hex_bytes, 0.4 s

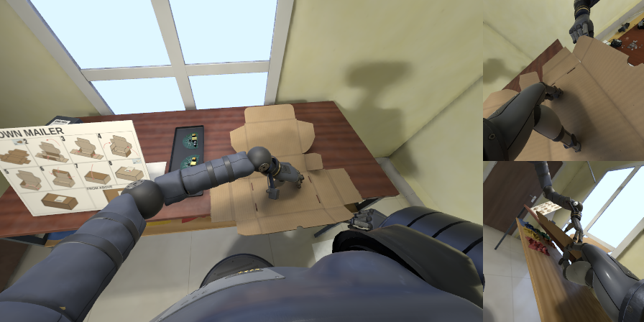R 383 621 165, -56 78 26, -71 -62 32, 0, tips 33 78 95, 27 116 119, 5 40 64, -10 37 58, -22 37 54. L 162 573 293, 3 100 2, -98 4 -17, 96, tips 15 13 123, 21 -106 124, 4 -106 125, -13 -107 122, -28 -104 102. Base. Head -16 54. Camera 1408, 0 81 59, 100 0 0

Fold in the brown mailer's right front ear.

7837657CA8078397B2FFF8008008008087D08178008008008008008008008008008008008008008008000008017E7804800800800800800800800800800800800800800800800800800
